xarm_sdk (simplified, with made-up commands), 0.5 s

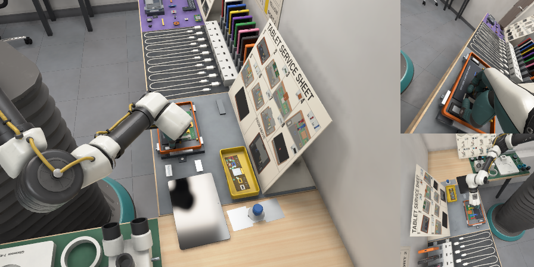R 339 -372 779, 1 0 -100, 64 76 1, 5, tips 18 32 106, 18 61 108, 6 43 71, -10 41 62, -22 40 56. Base. Camera -60 -851 1541, 48 43 -77, 65 -76 -2
arm.set_servo_cartesian([338.6, -371.8, 779.3, 179.6, 0.1, 139.9])
arm.set_gripper_position(45)
arm.move_thumb(17.6, 32.1, 106.2)
arm.move_index(17.9, 61.3, 107.6)
arm.move_middle(6.5, 43.2, 71.4)
arm.move_ring(-9.6, 40.7, 62.2)
arm.move_little(-21.5, 39.6, 56.2)
base.move(0.0, 0.0, 0.0)

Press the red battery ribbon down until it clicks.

arm.set_servo_cartesian([341.4, -376.7, 794.9, 179.9, 0.3, 135.8])
arm.set_gripper_position(44)
arm.move_thumb(17.6, 32.2, 106.2)
arm.move_index(17.6, 60.9, 107.6)
arm.move_middle(6.5, 43.2, 74.0)
arm.move_ring(-9.6, 40.6, 65.1)
arm.move_little(-21.0, 38.9, 58.4)
